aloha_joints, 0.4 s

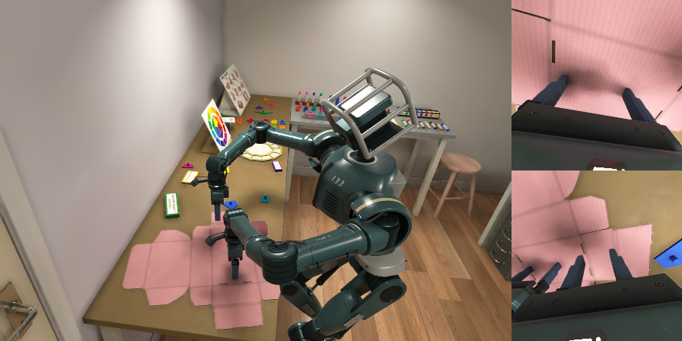R joints 89 40 -94 94 -86 79 -127, 488 -150 82, -1 14 -99, 2 -99 -14, 45. L joints 89 21 -107 96 -93 73 -102, 435 48 15, 1 0 -100, 3 -100 0, 100. Torso joints 303. Base. Camera 494 873 916, -12 -84 -52, -99 11 5
[1.558, 0.366, -1.860, 1.682, -1.621, 1.279, -1.789, 0.91, 1.547, 0.691, -1.637, 1.640, -1.501, 1.380, -2.225, 0.41, 0.303, 0.000, 0.000, 0.000]

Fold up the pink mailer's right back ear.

[1.532, 0.363, -1.876, 1.666, -1.641, 1.252, -1.793, 0.91, 1.473, 0.551, -1.663, 1.329, -1.543, 1.350, -2.392, 0.41, 0.302, 0.000, 0.000, 0.000]
